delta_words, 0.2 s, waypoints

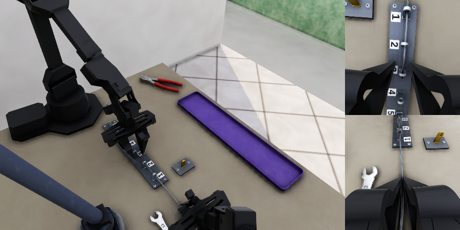R 26 657 350, -40 72 56, 79 -4 61, 1. L -103 641 515, 13 98 -17, -78 0 -62, 26. Camera 671, 0 69 72, 100 0 0

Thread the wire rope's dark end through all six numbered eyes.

R left 4 up 1 away 6 tipaway 0 close 1 L left 5 away 5 tipaway 0
